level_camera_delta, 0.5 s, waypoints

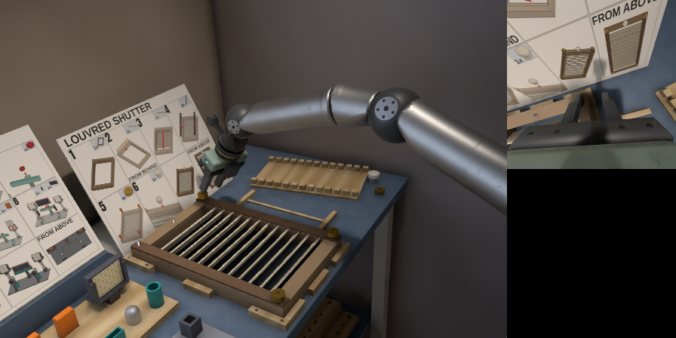R -153 589 1100, -44 85 29, 71 13 70, 38. Base. Camera 1459, -3 45 89, 100 8 0

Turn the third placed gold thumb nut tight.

R481507498500500498499 B500500500
